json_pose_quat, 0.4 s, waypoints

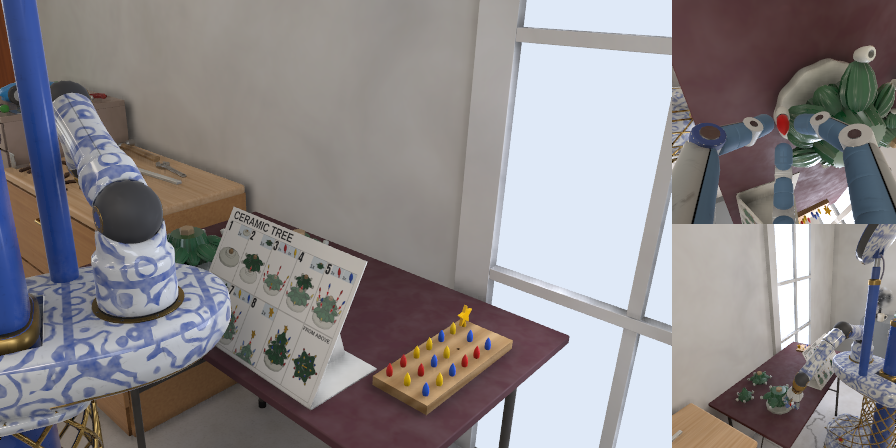R 112 562 845, 43 -1 -90, 90 -6 43, 24, tips 0 -19 146, 17 10 146, -19 10 146. Base. Camera -10 -1055 1514, 37 85 -37, 92 -39 1
{"arm": {"position": [0.112, 0.562, 0.845], "rotation": [0.155, 0.709, 0.669, 0.157], "gripper": 0.024, "thumb": [0.000, -0.019, 0.146], "index": [0.017, 0.010, 0.146], "middle": [-0.019, 0.010, 0.146]}, "base": [0.000, 0.000, 0.000]}

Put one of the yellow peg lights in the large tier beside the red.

{"arm": {"position": [0.107, 0.562, 0.862], "rotation": [0.156, 0.709, 0.671, 0.151], "gripper": 0.029, "thumb": [0.000, -0.022, 0.146], "index": [0.019, 0.011, 0.146], "middle": [-0.020, 0.011, 0.146]}}
